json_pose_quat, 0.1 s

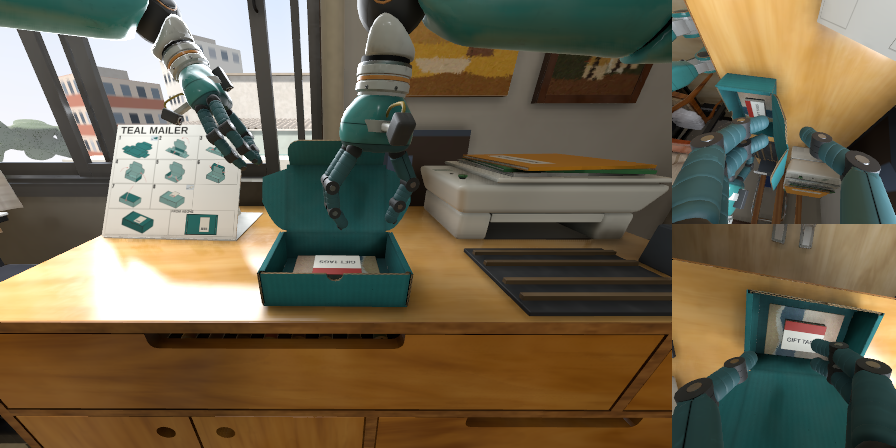R 509 -44 114, 4 6 -100, -20 98 5, 59, tips 0 -39 146, 12 37 147, -12 37 147. L 616 149 179, -10 -51 -85, 99 -1 -11, 34, tips 0 26 145, 12 -25 147, -12 -25 146. Base. Head 0 23. Camera 200 0 229, 92 0 -39, 0 -100 0
{"right": {"position": [0.509, -0.044, 0.114], "rotation": [0.024, -0.101, 0.994, 0.027], "gripper": 0.059, "thumb": [0.000, -0.039, 0.146], "index": [0.012, 0.037, 0.147], "middle": [-0.012, 0.037, 0.147]}, "left": {"position": [0.616, 0.149, 0.179], "rotation": [0.150, 0.674, 0.688, -0.226], "gripper": 0.034, "thumb": [0.000, 0.026, 0.145], "index": [0.012, -0.025, 0.147], "middle": [-0.012, -0.025, 0.146]}, "base": [0.000, 0.000, 0.000], "head": [0.000, 0.401]}

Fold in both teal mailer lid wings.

{"right": {"position": [0.505, -0.073, 0.134], "rotation": [0.050, -0.238, 0.967, 0.075], "gripper": 0.039, "thumb": [0.000, -0.028, 0.146], "index": [0.012, 0.025, 0.147], "middle": [-0.012, 0.025, 0.147]}, "left": {"rotation": [0.149, 0.673, 0.689, -0.226], "gripper": 0.033, "thumb": [0.000, 0.027, 0.145], "index": [0.012, -0.024, 0.147]}, "head": [-0.002, 0.398]}
